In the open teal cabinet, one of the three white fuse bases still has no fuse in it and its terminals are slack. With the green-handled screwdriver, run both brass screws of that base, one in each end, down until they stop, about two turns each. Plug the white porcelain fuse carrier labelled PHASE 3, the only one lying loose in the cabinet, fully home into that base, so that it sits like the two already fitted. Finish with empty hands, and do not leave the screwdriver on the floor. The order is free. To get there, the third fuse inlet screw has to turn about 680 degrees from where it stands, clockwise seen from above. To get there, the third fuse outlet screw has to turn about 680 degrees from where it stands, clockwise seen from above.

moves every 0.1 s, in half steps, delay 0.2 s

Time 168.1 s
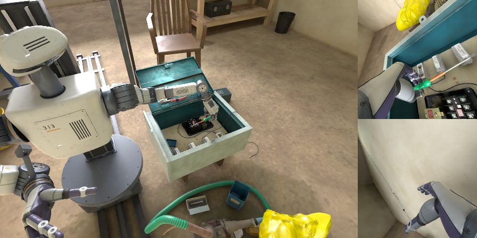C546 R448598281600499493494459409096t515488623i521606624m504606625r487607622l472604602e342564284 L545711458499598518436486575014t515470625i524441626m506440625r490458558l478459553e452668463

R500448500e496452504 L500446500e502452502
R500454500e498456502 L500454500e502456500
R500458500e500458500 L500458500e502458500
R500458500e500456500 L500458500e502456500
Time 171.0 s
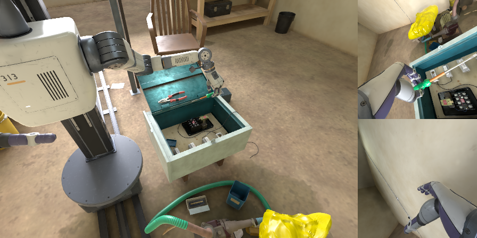C546 R448552282600499493494459409096t515488623i521606624m504606625r487607622l472604602e341517285 L545664459499598518436486575014t515470625i524441626m506440625r490458559l478459553e452621465

B462500500
B453500500
B446500500
B440499499
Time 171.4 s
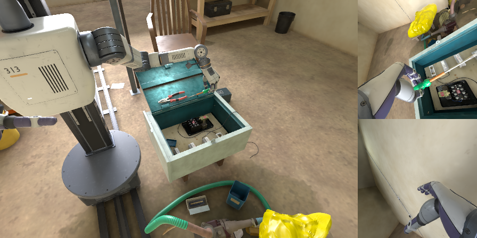C546 R443551293600499494494459409096t515488623i521606624m504606625r487607622l472604602e338517293 L540664470499598518436486575014t515470625i524441626m506440625r490458559l478459553e448621473

B435499499
L498498500 B431500500
B428500500
B427499500
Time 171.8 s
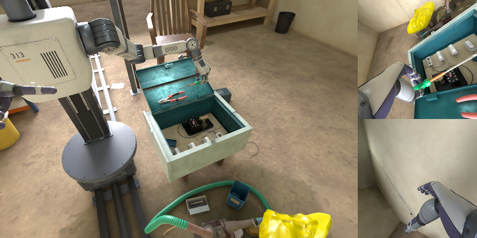C546 R430551319600499493493459409096t515488623i521606624m504606625r487607622l472604602e324517322 L528664497499598518436486575014t515470625i524441626m506440625r490458559l478459553e435621502

B429499499
B432500500
B434500500
B440499500
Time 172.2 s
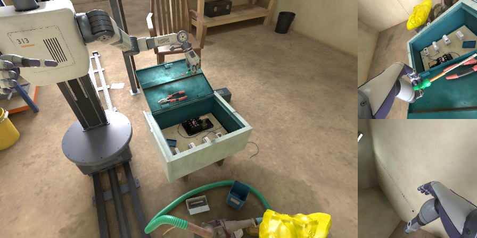C546 R418551347600499493493459409096t515488623i521606624m504606625r487607622l472604602e312517350 L516664524500598518436486575014t515470625i524441626m506440625r490458559l478459553e423621529

B445499499
B452500499
B460500500
B469500500
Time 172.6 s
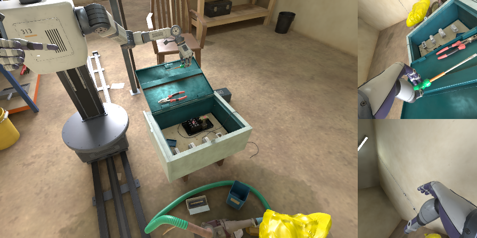C546 R409551366600498493493459409096t515488623i521606624m504606625r487607622l472604602e304517366 L507664543500598518436486576014t515470625i524441626m506440625r490458559l478459553e415621546

B479500500
B489499500
hold
hold
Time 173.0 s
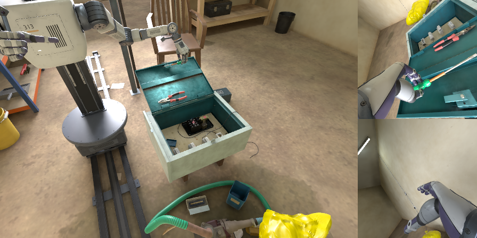C546 R404551377600499493493459409096t515488623i521606624m504606625r487607622l472604602e298517380 L502664554500598517436486576014t515470625i524441626m506440625r490458559l478459553e409621559

hold
hold
hold
hold
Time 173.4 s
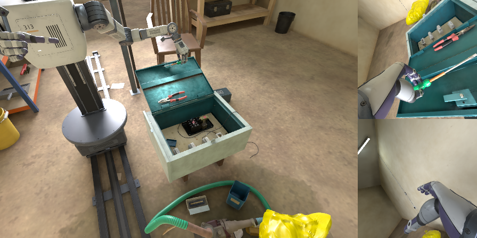C546 R404551377600499493493459409096t515488623i521606624m504606625r487607622l472604602e298517380 L502664554499598518436486575014t515470625i524441626m506440625r490458559l478459553e409621559

hold
L493504458500486500500
L484510416500470500500
L481512391500464498500
L481512395500464498500t500491497r500500499
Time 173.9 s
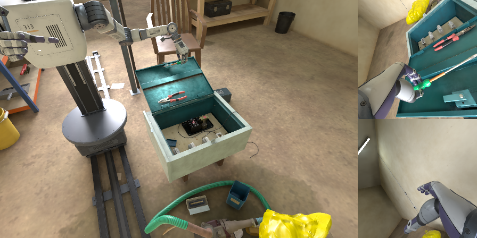C546 R404551377600499493493459409096t515488623i521606624m504606625r487607622l472604602e298517380 L501664548498598518431486571014t515470625i524441626m506440625r490458559l478459553e406624557

L481512395500464498500t500490497i499505498e481550451
L481512397500464500500m500503499r500499498l501499499
L481512393500462500500
L483512395500464500500l500499499
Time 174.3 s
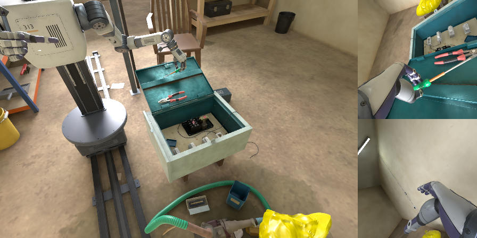C546 R404551377600499493493459409096t515488623i521606624m504606625r487607622l472604602e298517380 L497667527495598517415487551014t514469624i524441626m506439625r490458558l478459553e402634548

L481512395500464498500l500500499
L481510397502464498500e510540436
L481510395502462500500e525522461
L483512397500464500500e535516467
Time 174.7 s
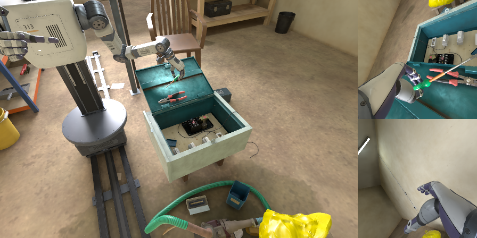C546 R404551377600499493493459409096t515488623i521606624m504606625r487607622l472604602e298517380 L493670505491598515404487527014t514469624i524441626m506439625r490457557l478458551e403643534

L483514397500464500500e530526441
L481512397500464500500e532528429
L481512393500464500500e538522429
L481512395502464498500e532522417
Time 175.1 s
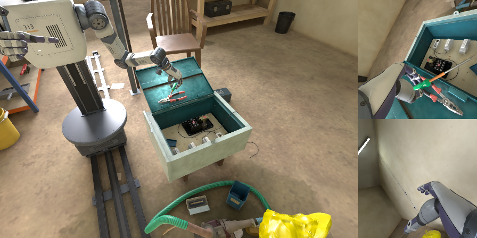C546 R404551377600499493493459409096t515488623i521606624m504606625r487607622l472604602e298517380 L490672483488598513401488501014t514469624i524441626m506439625r490457556l478458551e410648523

L481512397502464500500e521524399
L481512397500464500500e513520390
L481512397500464500500e509512390
L481514399500466500500e505506394
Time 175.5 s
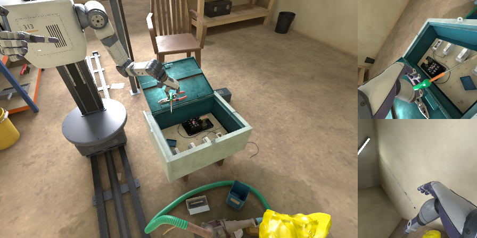C546 R404551377600499493493459409096t515488623i521606624m504606625r487607622l472604602e298517380 L486675461485598511404488475014t514469624i524441626m506439625r490457556l478458551e415652504

L481516405500470498500t502491497m500504498r499500499
L480520415500476498500
L480528425500484500500
L480532437500492500500t501492498m500503499
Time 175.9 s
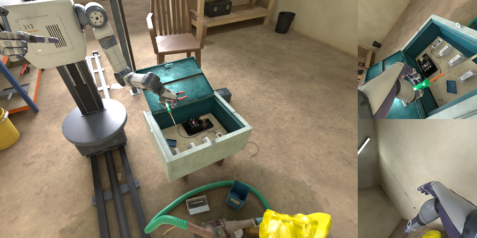C546 R404551377600499493493459409096t515488623i521606624m504606625r487607622l472604602e298517380 L482677443484598508411489455014t514469624i524441626m506439625r490457556l478458551e416653488

L480536445t501491498
L480538447t501492498i499505499
L479540449t501493499i499504499m500502499r500500501l500500501
L479538449i499505499
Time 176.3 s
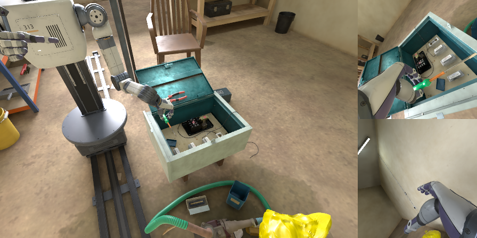C546 R404551377600499493493459409096t515488623i521606624m504606625r487607622l472604602e298517380 L478685428484598507415490448014t515469624i524441626m506440625r489457556l478458551e413652475

L480538447r500500502l501501502
L483534451t501492498m500503499
L487524470t501493498
Lt501492498
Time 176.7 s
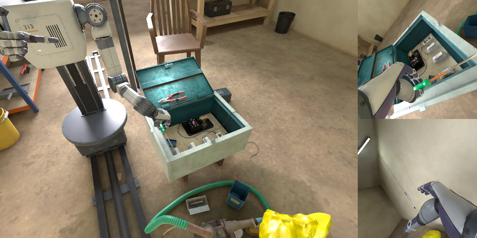C546 R404551377600499493493459409096t515488623i521606624m504606625r487607622l472604602e298517380 L474693417484598507415490448014t515469624i524441626m506440625r490457558l478459552e411650467

L500500500t501493498m500502499
hold
hold
L500510500
L500522500
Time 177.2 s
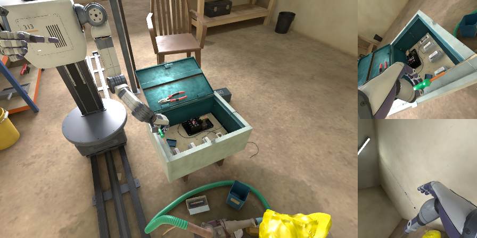C546 R404551377600499493493459409096t515488623i521606624m504606625r487607622l472604602e298517380 L473695414484599506415490448014t515469624i524441626m507440625r490457558l479459553e411650467

L500528500
L500524500
L500520500
L500516500
